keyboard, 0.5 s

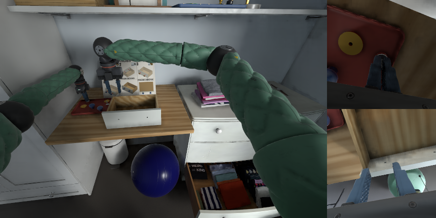R -259 320 613, 0 100 0, 99 0 12, 40. L -573 501 825, 1 100 0, -22 0 98, 4. Base. Camera 534, 0 58 81, 100 0 0

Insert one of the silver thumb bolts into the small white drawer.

L> a1 r43 x4
